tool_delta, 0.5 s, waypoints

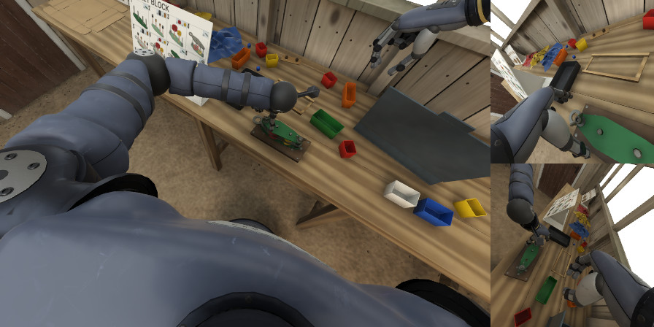R 329 296 385, 0 100 0, -68 0 73, 24, tips 15 27 124, 23 66 126, 6 66 125, -10 40 66, -22 39 59. L 77 536 434, 0 100 0, 26 0 -96, 96, tips 15 12 123, 24 -105 124, 6 -106 125, -10 -40 66, -21 -40 59. Base. Head 20 66. Camera 1479, 0 91 41, 100 0 0

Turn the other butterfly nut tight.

R500500500500500500501t500500500i500500500m500500500r500500500l500500500 L507477509501500500478t500486502i500514501m500515500r500500500l499500499 B500500500
